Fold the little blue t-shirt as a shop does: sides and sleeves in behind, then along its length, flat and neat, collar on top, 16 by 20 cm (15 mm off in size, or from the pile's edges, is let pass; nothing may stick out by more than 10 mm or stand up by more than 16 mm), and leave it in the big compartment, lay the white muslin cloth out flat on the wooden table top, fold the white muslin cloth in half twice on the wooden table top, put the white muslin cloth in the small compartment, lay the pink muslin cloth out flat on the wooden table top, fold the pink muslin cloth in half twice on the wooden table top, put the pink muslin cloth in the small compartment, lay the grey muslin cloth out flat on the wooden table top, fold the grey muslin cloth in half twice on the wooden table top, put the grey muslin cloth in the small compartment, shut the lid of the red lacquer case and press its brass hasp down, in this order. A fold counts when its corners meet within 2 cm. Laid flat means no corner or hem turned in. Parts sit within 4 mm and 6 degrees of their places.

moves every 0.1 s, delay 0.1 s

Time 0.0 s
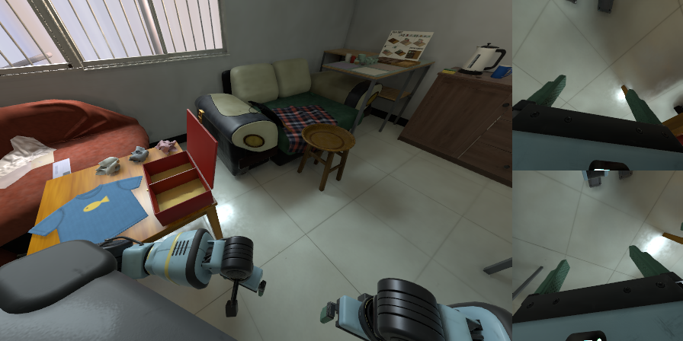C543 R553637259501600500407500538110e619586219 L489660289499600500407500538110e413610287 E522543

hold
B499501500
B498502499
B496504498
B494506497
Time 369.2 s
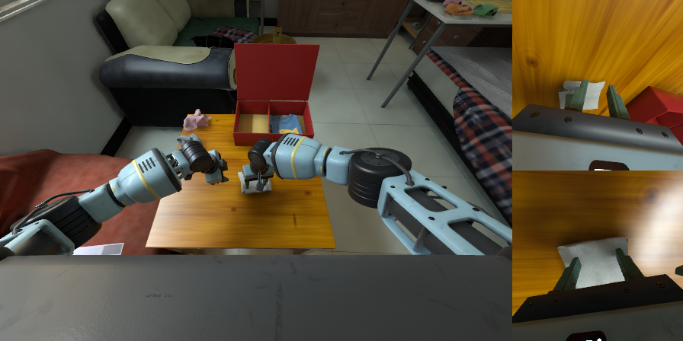C558 R500667331493600498403493476064e560577292 L468654339523594526481478596035e400591272 E500558

R505505493500501497500
R503505494501501497500
R503505495501501497500
R503506496501501497500e496498501
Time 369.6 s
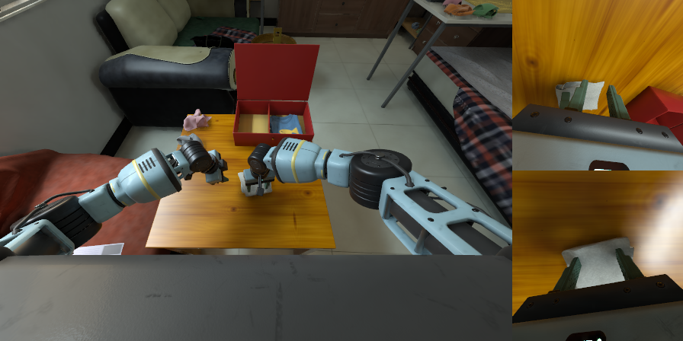C558 R502669328497600499403497478064e561578291 L468654339523594526481478596035e400591272 E500558

R501505497501501497500e495499501
R500504499e496501500
hold
R500502500
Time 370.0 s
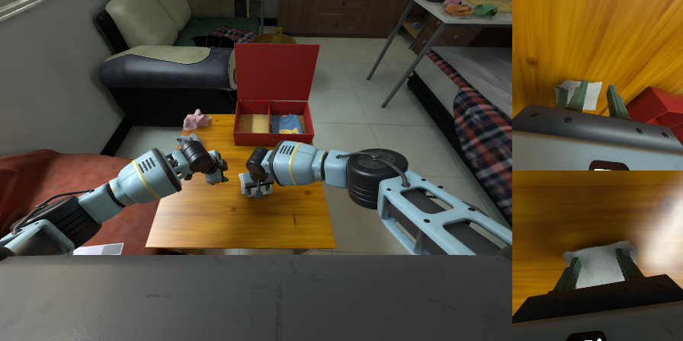C558 R503671327500600500402500479064e559577292 L468653338523594526481478596035e400591272 E500558

hold
hold
hold
R501499500
R501496500
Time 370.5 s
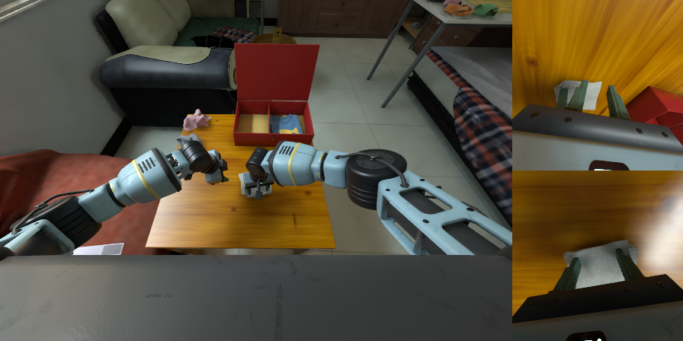C558 R503671327500600500402500478064e559577292 L468653339522594526481478596035e400591272 E500558

R500492500
R500488500
R500486500500499500500
R501485500500497501500
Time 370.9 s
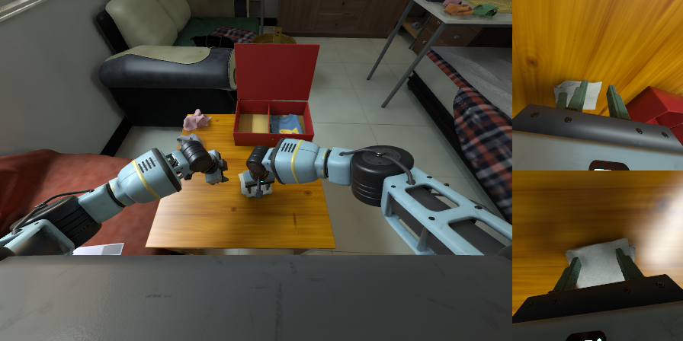C558 R503667327500600501402500478064e562575293 L468653339523594526481478596035e400591272 E500558

R504484500501492502500
R510484500503487503500
R518483500504484503500
R525483499504483503500e536483502
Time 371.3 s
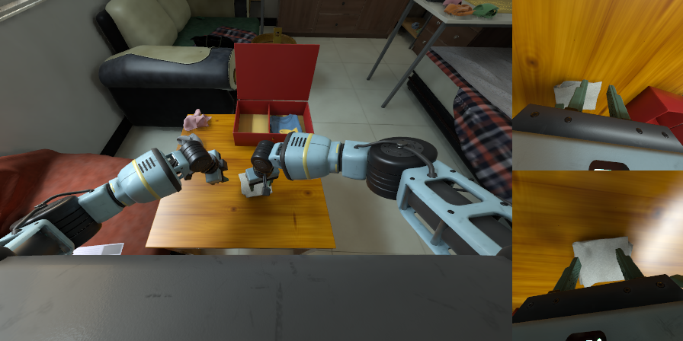C558 R507659327496600504408498461064e572570294 L468653339523594526481478596035e400591272 E500558

R532482500504483504500e542482499
R536482500504484504500e545483495
R540483499503485503500e545484491
R540483499503485503500e543485488
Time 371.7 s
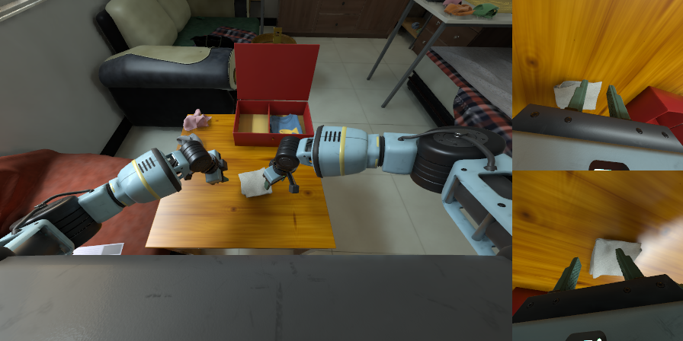C558 R523651327489599508420496440064e591562292 L468653338523594526481478596035e400591272 E500558

R533486500503488503500e535488488
R523491500502493502500e523492491
R512496500500497501500
hold
